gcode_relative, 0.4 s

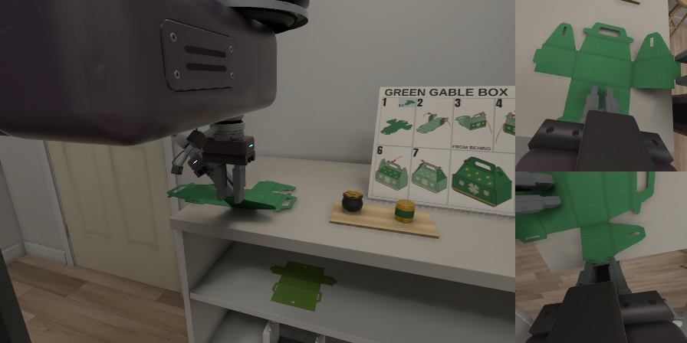R 310 -55 61, -2 0 -100, -2 -100 0, 29. L 435 4 19, -1 -65 -76, -100 1 0, 14. Base. Camera -196 -304 290, 89 33 -30, 34 -94 -2

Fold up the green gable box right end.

T1 G91 G1 X37.9 Y-0.1 Z18.5 A0.0 B0.0 C0.0 S22.9
